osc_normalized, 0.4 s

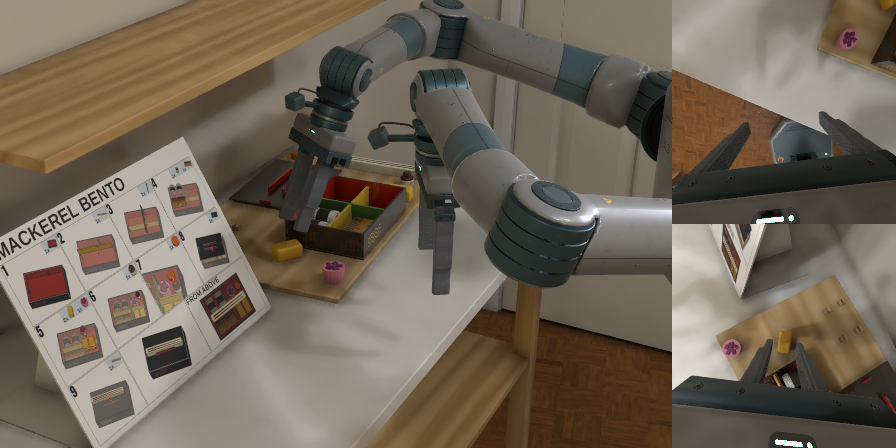R 712 -164 83, 34 17 -92, 44 -90 0, 42. L 516 84 124, 0 0 -100, 0 -100 0, 128. Base. Camera 754 1482 880, -6 -90 -44, -100 7 0

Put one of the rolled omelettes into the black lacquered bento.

[0.002, -0.006, -0.006, 0.001, 0.005, -0.001, 0.35, -0.001, -0.002, 0.001, 0.000, 0.000, 0.000, -1.00, 0.000, 0.000, 0.000]
